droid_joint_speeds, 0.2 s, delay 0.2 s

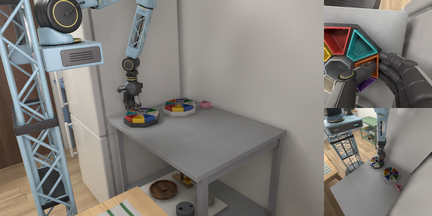R joints -13 67 23 121 -111 19 40, 445 293 49, -1 6 -100, -8 100 6, 1, tips 0 -14 176, 30 9 178, 0 10 177, -30 11 178. Torso joints 757. Camera -128 -1081 579, 46 82 -34, 86 -50 -6

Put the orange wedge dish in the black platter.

[-0.05, -0.22, -0.03, 0.11, 0.24, -0.10, -0.14, 0.86, 0.000, -0.044, 0.000, 0.000, 0.052, 0.000, 0.000, 0.040, 0.003, 0.000, 0.042, 0.000, 0.002]
